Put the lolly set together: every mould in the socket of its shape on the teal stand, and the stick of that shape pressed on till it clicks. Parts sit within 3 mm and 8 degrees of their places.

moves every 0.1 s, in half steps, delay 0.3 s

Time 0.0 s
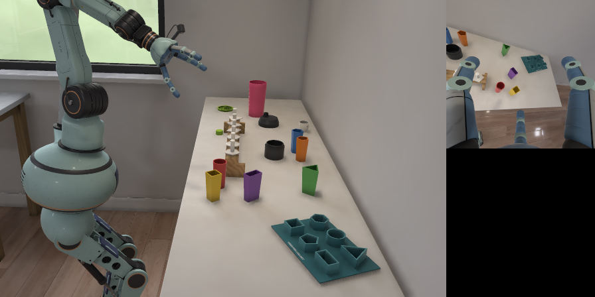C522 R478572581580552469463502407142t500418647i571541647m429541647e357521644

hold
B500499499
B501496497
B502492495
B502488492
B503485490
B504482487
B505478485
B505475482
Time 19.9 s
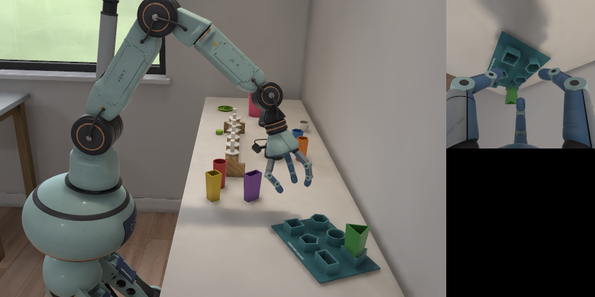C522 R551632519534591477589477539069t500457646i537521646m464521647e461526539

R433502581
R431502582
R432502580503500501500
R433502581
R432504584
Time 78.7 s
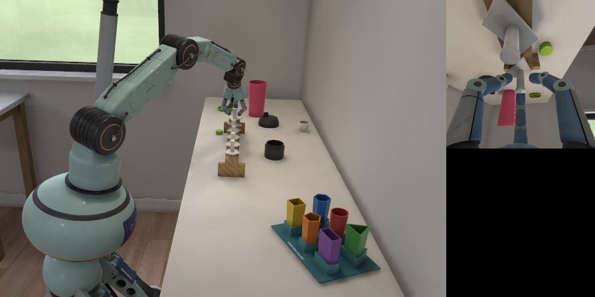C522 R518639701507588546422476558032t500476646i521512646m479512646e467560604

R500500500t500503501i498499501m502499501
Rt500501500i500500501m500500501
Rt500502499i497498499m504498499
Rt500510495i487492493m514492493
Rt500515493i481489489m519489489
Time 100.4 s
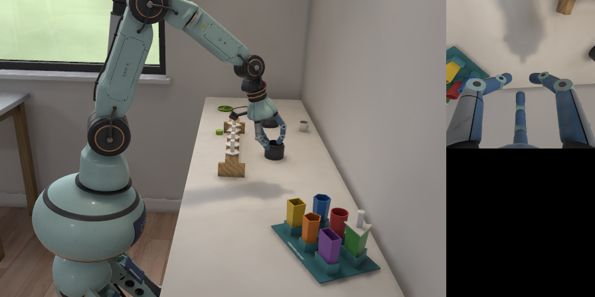C522 R541623572533594500553481583035t500474647i522513646m478512646e452518546

R453502595499488496500
R453502595500488496500
R453504595500486496500
R453506595500486496500
R456512592501488497500
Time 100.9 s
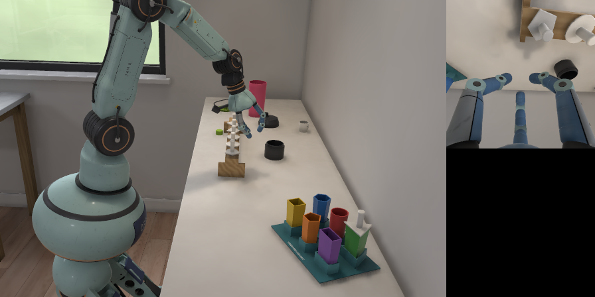C522 R527623598537593503541481589035t500474647i522513646m478512646e448517550

R461516581499490498500
R471520558499492498500
R483522534502494499500
R491514516502496499500
hold
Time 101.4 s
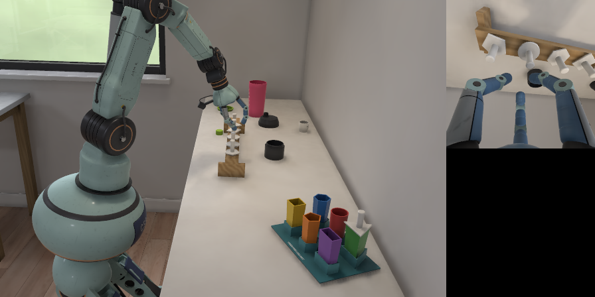C522 R516626622540592506531480593035t500474647i522513646m478513646e450519559

hold
hold
R499514498
R497528499
R497540499
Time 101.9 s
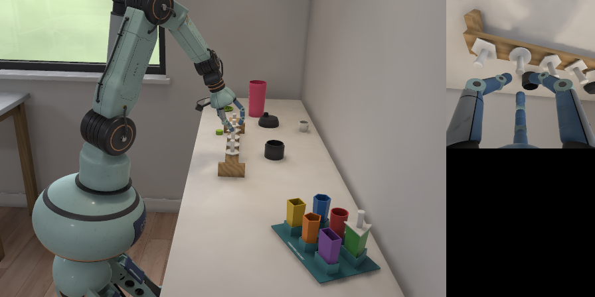C522 R514628625540591508528480594035t500474647i522513646m478512646e451520562

R497546499t500504500i497498500m503498500
R497542499t500504498i495497498m505497498
R500530500t500503500i497498500m503499500
R500516500t500505499i494496498m506497498
Rt500498501i502501501m499501501
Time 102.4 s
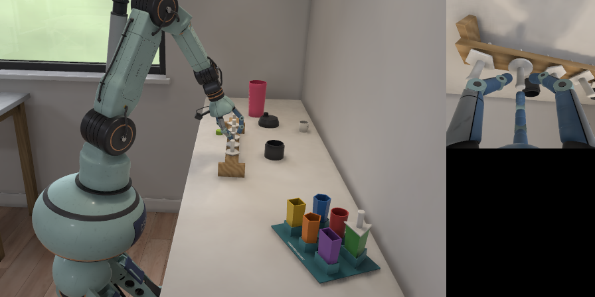C522 R513638625540591508528480594032t500476647i521512646m479512647e454522566

Rt500505498i494496497m507496497
Rt500504501i497499501m503498501
Rt500500501i500500501m500500501
Rt500504499i495497498m505497498
Rt500512494i486492492m514492492
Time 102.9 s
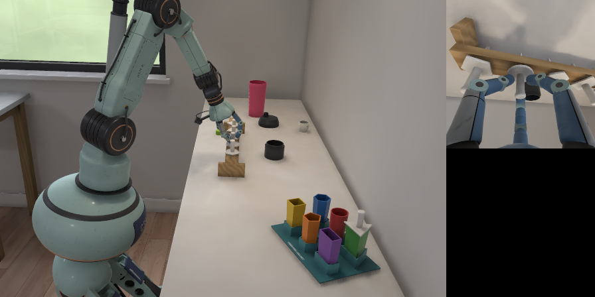C522 R513641625540591508528480594021t500481645i516509645m485509645e455523568

Rt500516492i481489489m519489489
Rt500513494i485491491
Rm514492492
hold
hold
